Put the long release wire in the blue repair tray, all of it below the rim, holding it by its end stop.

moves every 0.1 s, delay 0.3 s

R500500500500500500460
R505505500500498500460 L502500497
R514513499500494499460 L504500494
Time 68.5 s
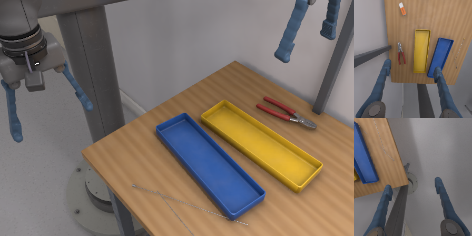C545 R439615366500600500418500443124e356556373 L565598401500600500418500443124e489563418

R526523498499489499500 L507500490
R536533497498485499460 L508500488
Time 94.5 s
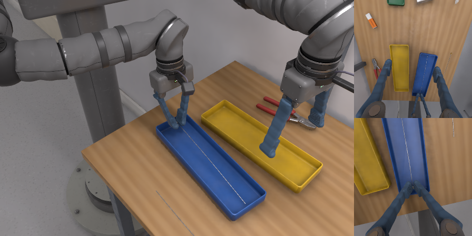C545 R498662408506599490418500443005e415594387 L555624363500600500417500444121e542583442

hold
hold
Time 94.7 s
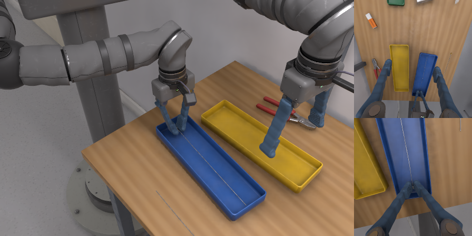C545 R498666408504600493417500444005e415596388 L555624363500600500417500444121e542583442

hold
R500500500500500500507
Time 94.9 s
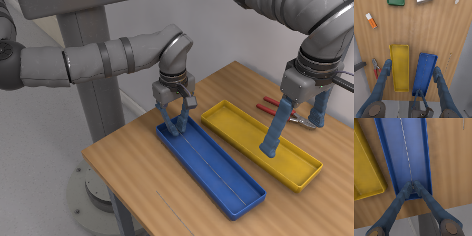C545 R498667408504600495417500444005e415597388 L555624363500600500417500444121e542583442

hold
hold
hold
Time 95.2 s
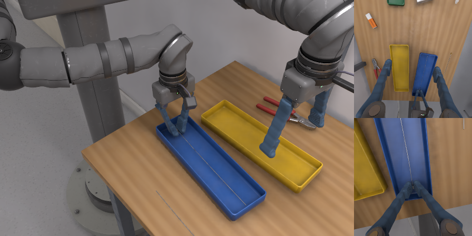C545 R498667408504600494417500444005e415597388 L555624363500600500417500444121e542583442

hold
hold
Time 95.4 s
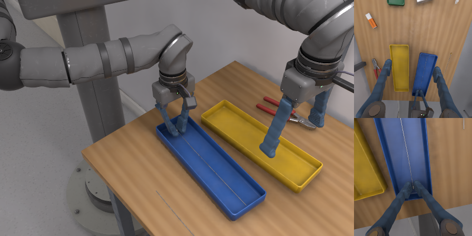C545 R498668408504600494417500444013e415597388 L555624363500600500417500444121e542583442

R500494500
R500485500
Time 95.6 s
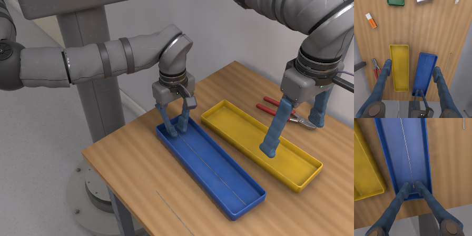C545 R498668408504600494417500444013e415597388 L555624363500600500417500444121e542583442

R499472499500500500527
R496460499e498476490
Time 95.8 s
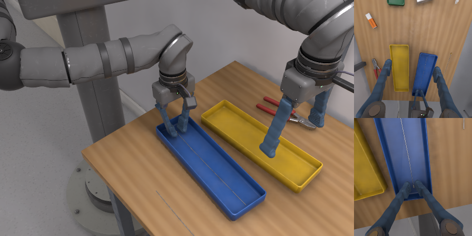C545 R498667408504600494417500444013e415597388 L555624363500600500417500444121e542583442

R490451497e493470486
R481449495
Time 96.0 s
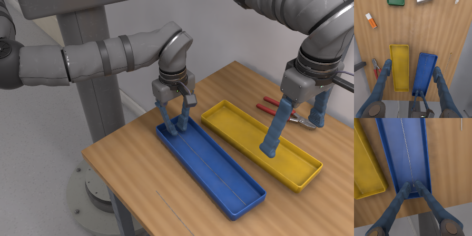C545 R498665408504600494417500444013e415596388 L555624363500600500417500444121e542583442

R476452494
R476458494
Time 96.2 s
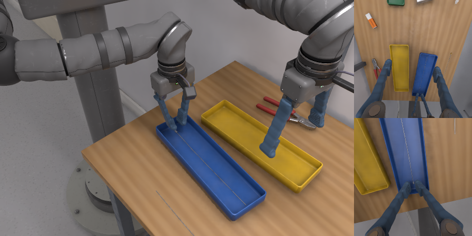C545 R497658407504600494417500444013e415592387 L555624363500600500417500444121e542583442

R480469496
R488482497
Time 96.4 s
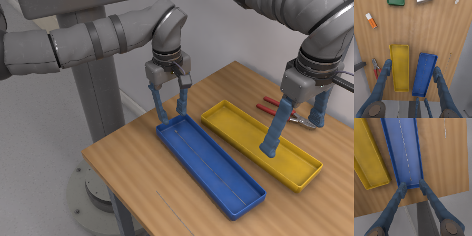C545 R494650407504600494417500444040e413587384 L555624363500600500417500444121e542583442

R494492499
hold
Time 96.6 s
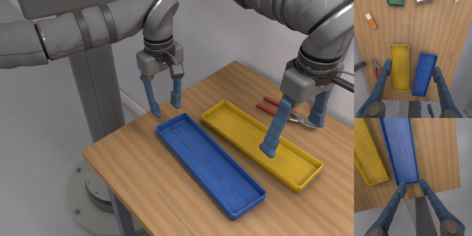C545 R490643406505600494417500444040e410582381 L555624363500600500417500444121e542583442

hold
hold
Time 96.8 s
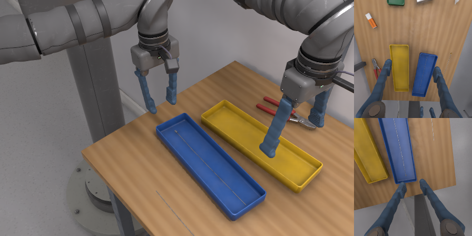C545 R488640405504600494417500444040e408578380 L555624363500600500417500444121e542583442

hold
hold
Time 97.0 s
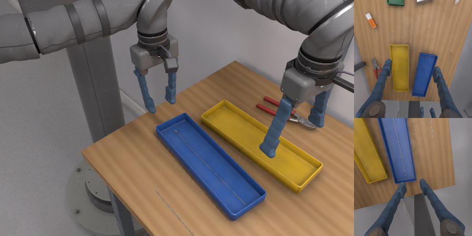C545 R488640405504600494417500444040e407578379 L555624363500600500417500444121e542583442

hold
hold
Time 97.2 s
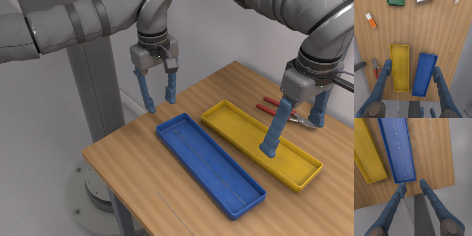C545 R488640405504600494417500444040e407578379 L555624363500600500417500444121e542583442

hold
hold
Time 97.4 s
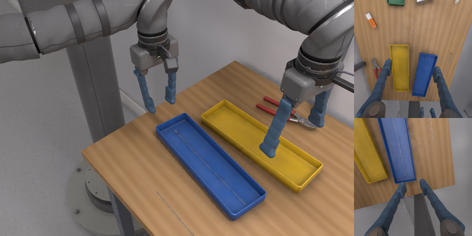C545 R488640405504600494417500444040e407578379 L555624363500600500417500444121e542583442

hold
hold
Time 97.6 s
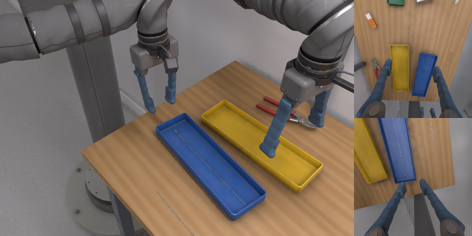C545 R488640405504600494417500444040e407578379 L555624363500600500417500444121e542583442

done
